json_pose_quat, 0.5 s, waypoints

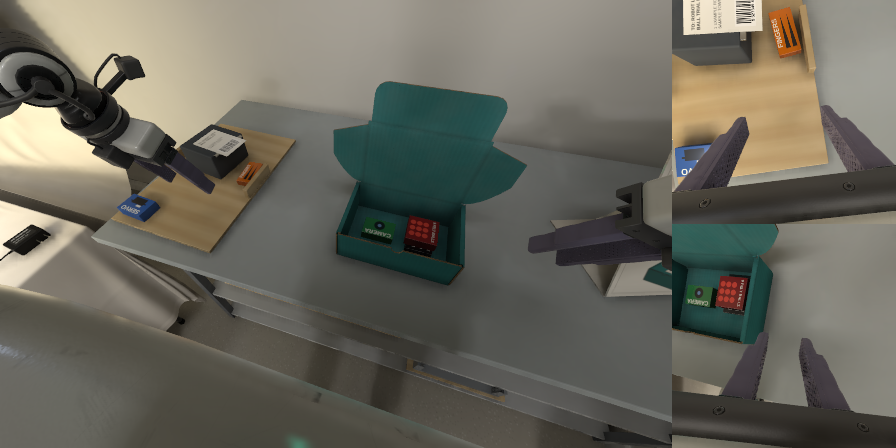R 429 -226 161, 31 30 -90, 2 -95 -31, 39. L 429 429 125, 35 -2 -93, -6 -100 0, 89. Base. Head 17 52. Camera 142 22 484, 59 18 -79, 29 -96 0
{"right": {"position": [0.429, -0.226, 0.161], "rotation": [0.157, -0.975, 0.016, -0.156], "gripper": 0.039}, "left": {"position": [0.429, 0.429, 0.125], "rotation": [0.007, 0.983, -0.029, 0.180], "gripper": 0.089}, "base": [0.000, 0.000, 0.000], "head": [0.298, 0.908]}

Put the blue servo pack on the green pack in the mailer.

{"right": {"rotation": [0.156, -0.975, 0.016, -0.156]}, "left": {"position": [0.396, 0.595, 0.120], "rotation": [0.006, 0.984, -0.038, 0.175], "gripper": 0.092}, "head": [0.296, 0.907]}
